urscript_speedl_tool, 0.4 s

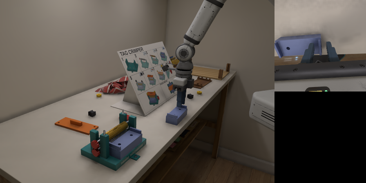R 199 386 930, 0 100 -1, 51 0 86, 30. Base. Camera 437, 1 34 94, 100 -2 0

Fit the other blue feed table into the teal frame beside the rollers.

speedl(in_tool([-0.001, 0.002, 0.016, 0.00, 0.00, 0.00]), a=5)
rq_move(186)
set_base([0.000, 0.000, 0.000])
